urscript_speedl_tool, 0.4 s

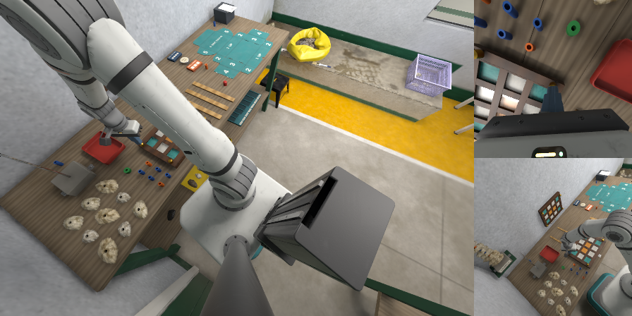R -433 601 353, 0 100 0, -100 0 -1, 0. Base. Camera 1486, 0 91 41, 100 0 0

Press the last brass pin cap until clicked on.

speedl(in_tool([0.000, 0.001, 0.010, 0.00, 0.00, 0.00]), a=5)
rq_move(255)
set_base([0.000, 0.000, 0.000])
